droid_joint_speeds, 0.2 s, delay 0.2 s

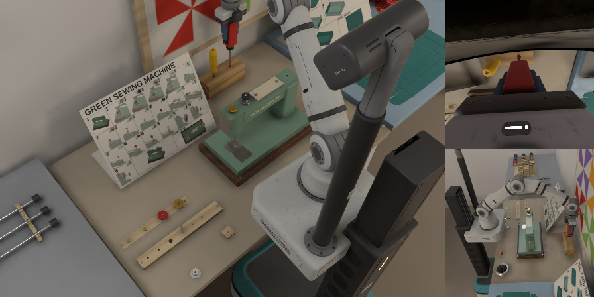R joints 12 46 70 0 64 -16, 707 -140 1007, -1 0 -100, 8 -100 0, 42. Torso joints 542. Base. Camera -357 694 2079, 49 -37 -79, -60 -80 0

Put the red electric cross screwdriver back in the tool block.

[0.00, 0.02, 0.00, 0.00, -0.02, 0.00, 0.71, 0.000, 0.000, 0.000, 0.00]
